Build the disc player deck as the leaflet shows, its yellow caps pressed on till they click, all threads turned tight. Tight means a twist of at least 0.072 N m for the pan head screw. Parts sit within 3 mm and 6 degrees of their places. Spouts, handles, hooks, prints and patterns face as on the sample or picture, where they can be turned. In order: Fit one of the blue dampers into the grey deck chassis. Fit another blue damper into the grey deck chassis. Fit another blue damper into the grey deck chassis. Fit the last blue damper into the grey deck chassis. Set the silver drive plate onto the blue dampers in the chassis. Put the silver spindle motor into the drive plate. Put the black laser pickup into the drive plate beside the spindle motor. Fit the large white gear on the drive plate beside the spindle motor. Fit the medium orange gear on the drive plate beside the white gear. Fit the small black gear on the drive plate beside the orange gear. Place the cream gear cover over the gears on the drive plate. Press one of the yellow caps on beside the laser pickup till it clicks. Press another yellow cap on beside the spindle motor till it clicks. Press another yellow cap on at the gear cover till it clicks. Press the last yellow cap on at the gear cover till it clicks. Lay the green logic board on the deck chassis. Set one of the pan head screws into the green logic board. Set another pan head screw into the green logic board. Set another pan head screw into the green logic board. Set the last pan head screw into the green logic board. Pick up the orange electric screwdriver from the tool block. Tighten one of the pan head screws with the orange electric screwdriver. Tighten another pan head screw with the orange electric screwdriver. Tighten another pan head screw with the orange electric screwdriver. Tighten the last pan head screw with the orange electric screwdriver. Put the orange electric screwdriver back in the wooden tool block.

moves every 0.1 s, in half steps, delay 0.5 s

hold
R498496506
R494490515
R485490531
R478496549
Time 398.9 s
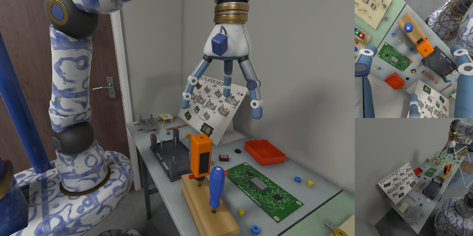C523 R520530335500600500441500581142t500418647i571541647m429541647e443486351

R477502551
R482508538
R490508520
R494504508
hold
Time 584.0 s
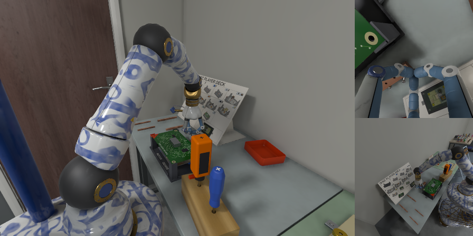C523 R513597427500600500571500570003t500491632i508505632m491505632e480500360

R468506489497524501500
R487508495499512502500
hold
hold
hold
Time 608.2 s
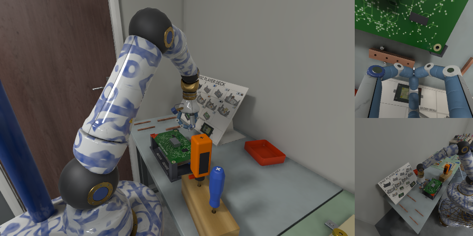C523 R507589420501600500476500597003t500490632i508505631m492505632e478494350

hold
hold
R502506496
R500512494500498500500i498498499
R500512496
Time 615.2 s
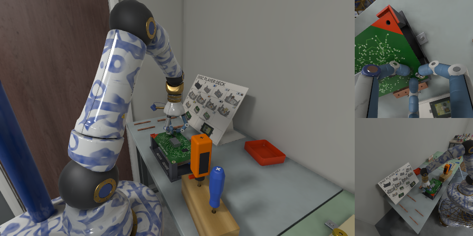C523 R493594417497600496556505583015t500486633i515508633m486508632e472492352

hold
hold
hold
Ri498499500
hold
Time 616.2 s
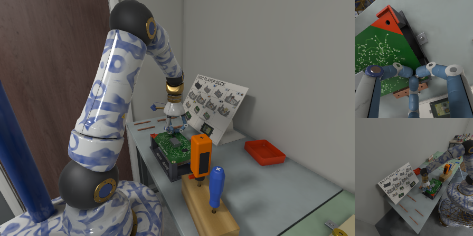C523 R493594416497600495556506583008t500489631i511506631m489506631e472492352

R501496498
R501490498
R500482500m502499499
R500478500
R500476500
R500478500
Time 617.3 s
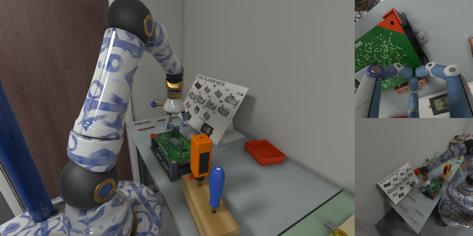C523 R494589416497600496556505583007t500490631i511506632m490505631e471491350

R513476501502486501500
R528474501504468502500
R543480501504450502500
R553486502504438500500
R556486501504436500500
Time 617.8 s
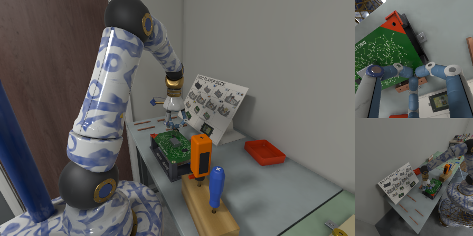C523 R494587416497600495555506583007t500490631i511506632m490505631e471491349

R555486503504436500500
R555488503503436499500
R553490502503436497500
R549494501503440497500
R537502500503456499500
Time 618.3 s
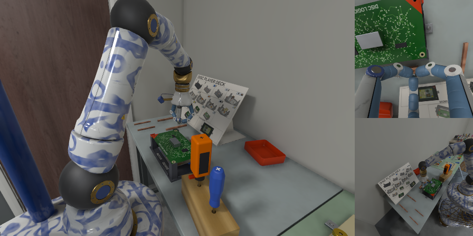C523 R504582417498600498514503599007t500490631i511506632m490505631e476492348

R523510501503472499500
R511508500501486498500
hold
R500500500500500500500
hold
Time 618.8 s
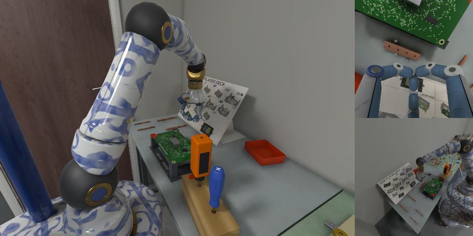C523 R517580417499600499463500593007t500490631i511506632m490505631e483495348

hold
R497500501493500497500
R497502501484500491500
R498506504475500487500
R498508504471500486500
R498508504468500484500
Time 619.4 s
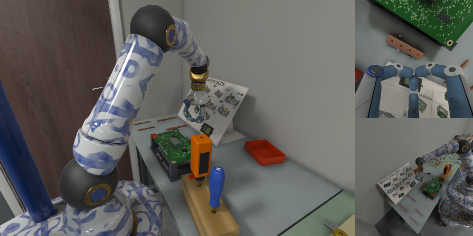C523 R519581417499600500458500591007t500490631i511506632m490505631e484495348

R499508502468500484500
R498510504468500484500
R498512504468500484500
R497514503466500484500
R497514501468500484500
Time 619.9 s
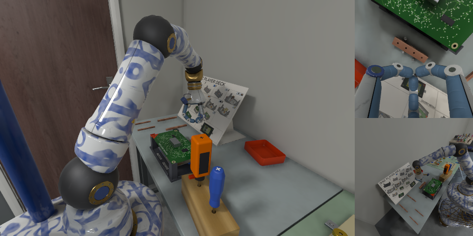C523 R519583417509597479459523588007t500490631i511506632m490505631e483500358

R497516503468500484500
R499520502468500484500
R498524504468500484500
R499530502469500485500
R499536502475498487500
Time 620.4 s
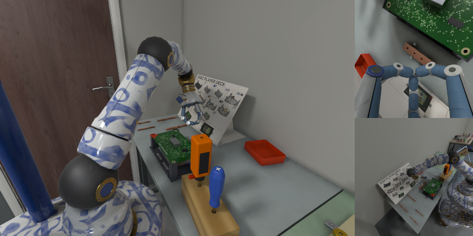C523 R519585417522585452464553577007t500490631i511506632m490505631e481511373

R500542500484498491500
R500538500491500496500
R498532499
R500520500500500500500
hold
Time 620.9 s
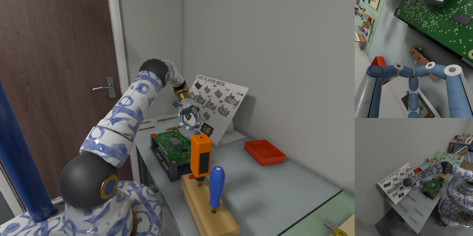C523 R519592418531565431472576559007t500490631i511506632m490505631e478526386

hold
hold
R498506499
R497514501
R497518501
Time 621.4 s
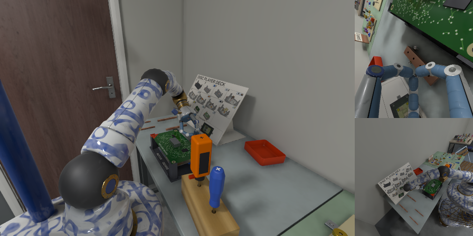C523 R519598417533562429474578556007t500490631i511506632m490505631e478531388

R499518502
R500516500
R500512500
R500508500
R500508500
R499508502
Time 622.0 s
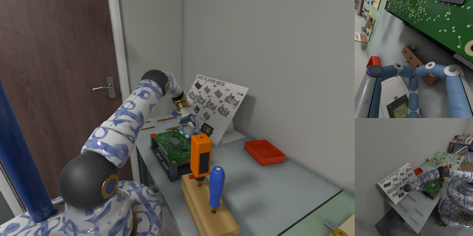C523 R518601418533562429473578556007t500490631i511506632m490505631e478533389

R498506504
R498504506
R498504506
Rt500499500i500500499m500501500
Rt500495501i502502500m497502501
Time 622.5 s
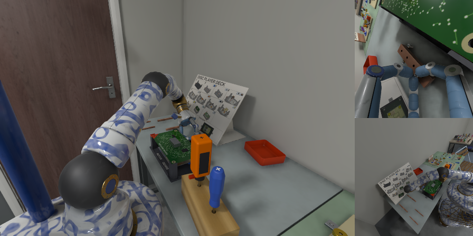C523 R518604418533562429473578556007t500490631i511506632m490505631e478534390

Rt500493501i504504501m495504501
Rt500494501i504504501m495504501
Ri505504502m495504502
hold
Rm497503502
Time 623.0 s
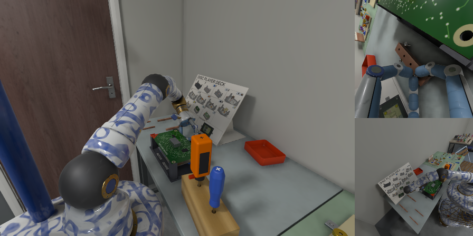C523 R518605419533562429473578556007t500489631i511505631m489505631e478536390

Ri502503502
hold
Rm499503501
hold
hold
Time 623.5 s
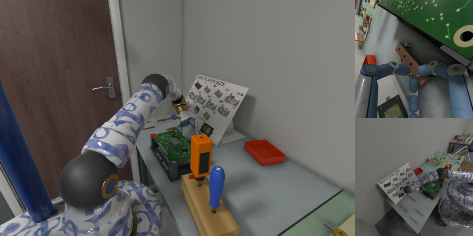C523 R518605419533562429473578556020t500482633i516508632m484508632e478536390

R500492500i501503501
R500480500502500501500e508488492
R502472501508502501500i500501501m501501501
R506472500516504502500i499499500m501499500
R506478500531506509500i499498499m501498499
R503488499545510512500
R501492498553512513500t500502499i497497498m503497498
R499496497554514516500t500501500i499499500m501499500
R499498497555514518500t500502499i497499499m502499499
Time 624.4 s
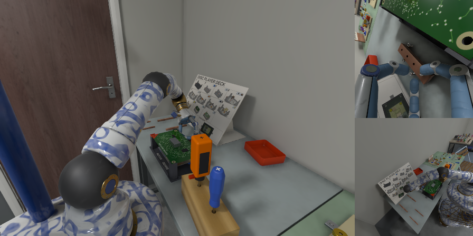C523 R518601419532565431473576560023t500482633i517511634m483511633e480531388

R499500497554516520500t500500501i500500501m500500501
R499502497551516519500
R499504497546514519500
R497510497535510515500
R497514497521506511500
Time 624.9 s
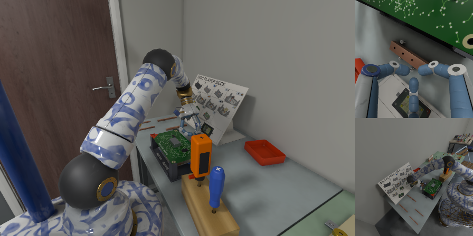C523 R518600420518591461474542587018t500483632i515508632m485508632e485510370

hold
R500502500504502502500
hold
R501500498500500500500
hold
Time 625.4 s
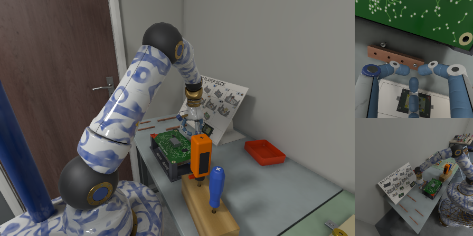C523 R517602420502600498482503598018t500483633i515508633m485508633e488501355

R500500500
hold
hold
hold
R500512500
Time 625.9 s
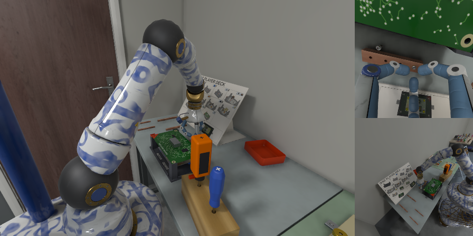C523 R517602420500600500483500598018t500483633i515508633m485508633e489501354

R499524502499500502500
R499528502
R500522500
R500512500
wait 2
Rt500502500i497499500m502499500
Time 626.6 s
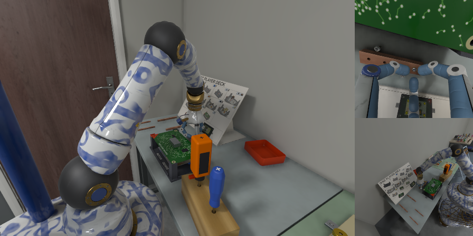C523 R517606420500600500483500598018t500483633i515508633m485508633e490503356

Rt500505500i496498500m504498500
Ri496498500m504498500
Rt500504500i496498500m504498500
Rt500504500i496498500m504498500
Rt500504501i496498501m504498501
Rt500499501i500500501m500500501
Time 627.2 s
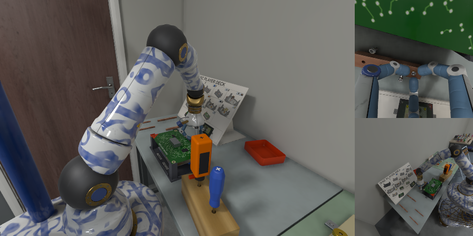C523 R517607420500600500483500598015t500484632i513508632m486508632e490503356

Rt500500499i498499498m502499498
Rt500502497i496498496m504498496
Rt500502498
Ri497498498m503498498
hold
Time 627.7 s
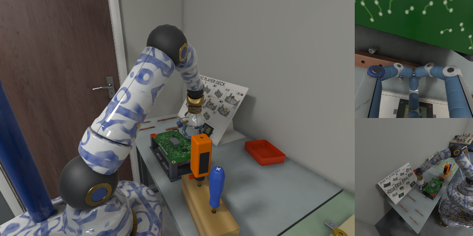C523 R517607421500600500483500598004t500490633i509505633m491505633e490503356

hold
R501488498
R499470497500498500500
R492442499500494500500
R478424500500490500500
R455422499500476500500
R434434498500464500500
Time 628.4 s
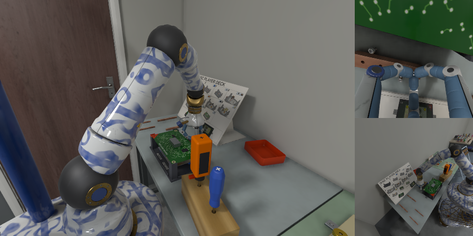C523 R517607421499600500483500598004t500490631i509505631m491505631e490503356

R423456498500458500500
R425478499499460502500
R444496499499470502500
R466506499499482502500
R485506500500492500500
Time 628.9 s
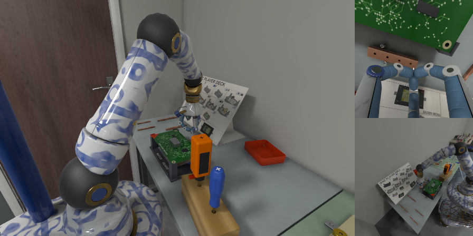C523 R510591420500600500470500595003t500490631i508505631m491505631e483495350

R496504500
hold
hold
R500506500
R500510500
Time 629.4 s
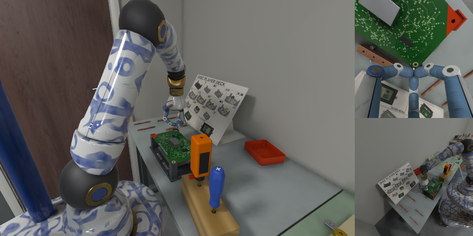C523 R496588420500600500446500584003t500490631i508505631m491505631e478493348

R502512501
R502508501
hold
hold
hold
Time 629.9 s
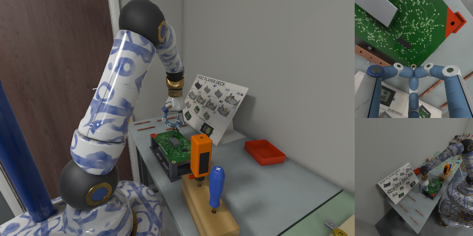C523 R495589420500600500446500584003t500490631i508505631m491505631e479493348

R499500497
hold
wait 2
R500502500
R500504500
R500504500
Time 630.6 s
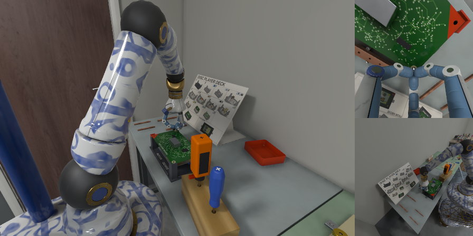C523 R496591420500600500446500584003t500490631i508505631m491505631e479493348

R500504500
hold
hold
hold
R500502500
R500504500
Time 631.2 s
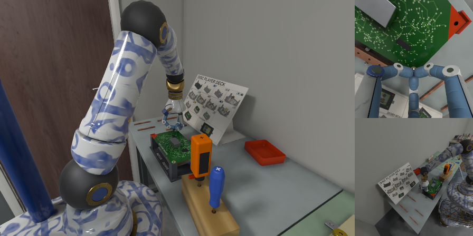C523 R496591420500600500446500584003t500490631i508505631m491505631e479493349

R500506500
R500506500i498499499m502499499
Rt500501500i499500500m501499500
Rt500499500i501500500m499500500
Rt500498500i501501500m499501500
Rt500497500i502501500m498501500
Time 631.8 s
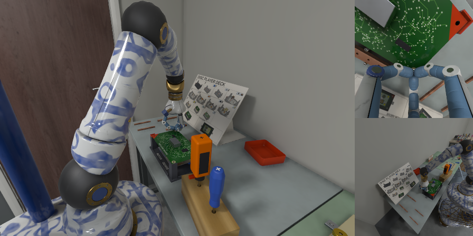C523 R496592420500600500446500584003t500490631i508504631m491505631e479494349

Rt500497500i503502500m497502500
Rt500497500i503502500
Rt500498501i503502501m498502501
Rt500498501m498501501
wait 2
R503486499500504500500
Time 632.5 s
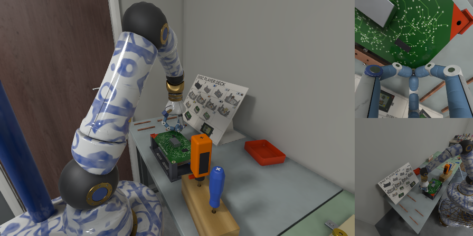C523 R496593420500600500446500584009t500487631i511506632m489506632e479494349

R505474498500512500500t500498500i502501500m498501500
R513474495500532500500
R524486490500552500500
R531496489499564502500
R531502489500568500500
R531506489500568500500
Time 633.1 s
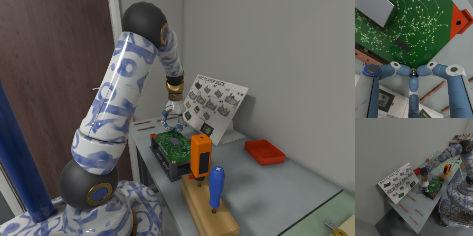C523 R496591420500600500448500585014t500485632i513507632m487507632e479493348

R529506488498566499500
R531506489500566500500
R531506489500566500500
R529504488500568500500
R529504488500568500500
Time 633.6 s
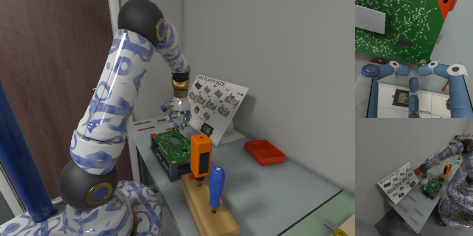C523 R502589418500600500495500600018t500483632i515508632m485508632e478492348

R531506489500568500500
R531506489500566500500
R531508489498566499500
R531508489498568499500
R531510489500568500500
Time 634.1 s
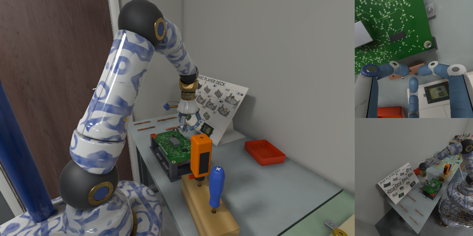C523 R510591415499600500553500585018t500483632i515508632m485508632e478493348

R529510488500566500500
R529514488500566500500
R531518489500566500500
R531526489500566500500
R526530489500560500500
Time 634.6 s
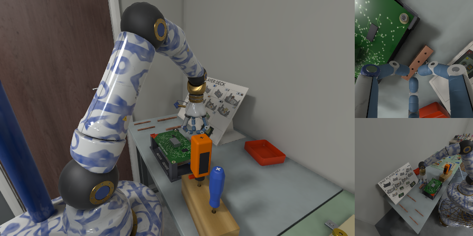C523 R518593412499600500592501539018t500483632i515508632m485508632e479494350

R516534494499540497500
R508532497499520497500
R504520500500508500500
hold
hold
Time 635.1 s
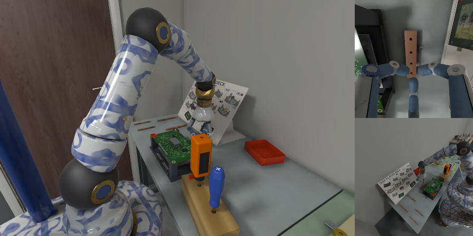C523 R526598409499600500598501480018t500483632i515508632m485508632e481497354

R498498499
R500500500
R500510500501498498500
R503522499
R501524498501500498500
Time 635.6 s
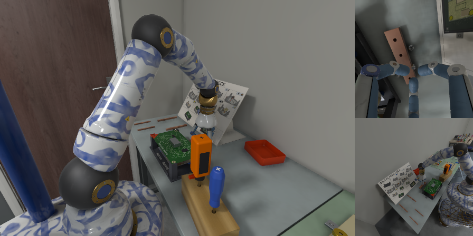C523 R527603408499600500594501466018t500483632i515508632m485508632e482498355

R500520500
R500512500
hold
Rt500502501i498499500m502499501
Rt500504501i496498500m503498501
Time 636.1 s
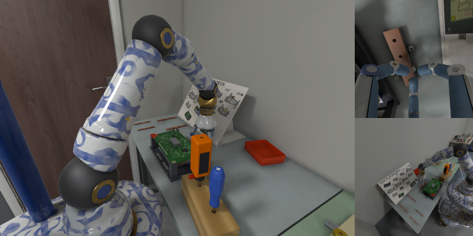C523 R528606408500600500594500467018t500483632i515508632m485508632e483499356

Rt500504501
Rt500504501i496498500m504498501
Rt500503501i496498500m504498501
Rt500503501i496497500
Rt500504501i496497500m504498501
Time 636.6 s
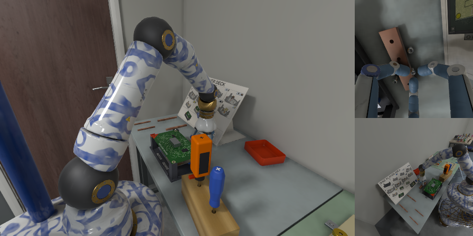C523 R528607408500600500594500466014t500485632i513508632m487507632e483499357

Rt500504501i500501500m499501501
Rt500499500i498500499m501500500
Rt500501498i495497496m504498497
R500506500t500501498i494496496m505497497
hold
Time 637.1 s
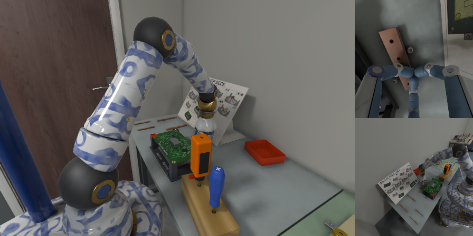C523 R528607408500600500594500466003t500491632i509504633m491505632e483499357

hold
R498490499
R496470500
R485442500
R470422500500498500500
R444426500500496500500
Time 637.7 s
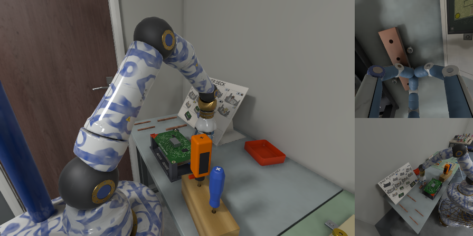C523 R528607408501600500594500466003t500491632i509505633m491505632e483499357

R421440502500494500500
R404458501499492502500
R395472502499492502500
R393480501499494502500
R393482501500494500500
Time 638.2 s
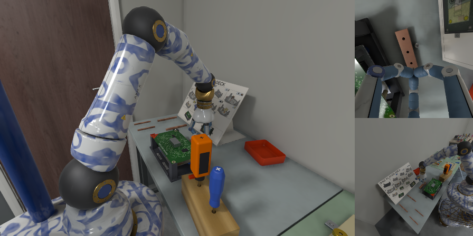C523 R521593408501600501595499468003t500491632i508504633m491505632e476493351

R395484502499492502500
R397486503499492502500
R406494502499494502500
R419504501499496502500
R445518501499496502500
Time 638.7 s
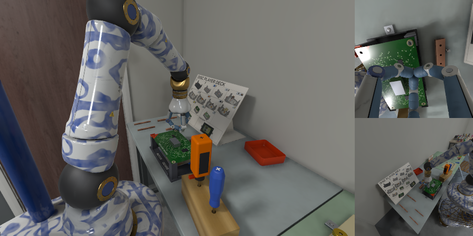C523 R495586409501600501596499474003t500491632i508504633m491505632e463487342

R471526501
R491518501
R498506499
R501500498500500500500
R500500500
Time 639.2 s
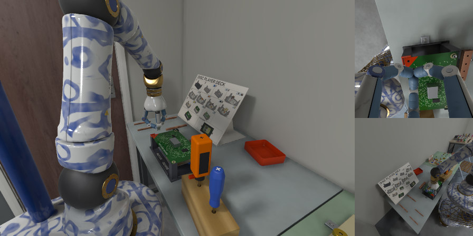C523 R473586409501600500598499479003t500491632i508504633m491505632e457485339

hold
R500500500
R503504499
R506508500
R504510500
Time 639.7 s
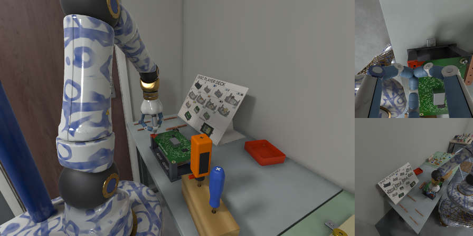C523 R472588409501600500598500479003t500491632i508504633m491505632e457485340

R502508501
R500506500
hold
hold
hold
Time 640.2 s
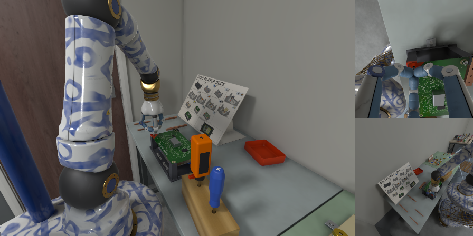C523 R472589409500600500598500479003t500491632i508504633m491505632e457485340

hold
R501502498
R501504498i496497497
R501504498
R500504500
hold
R500500500
hold
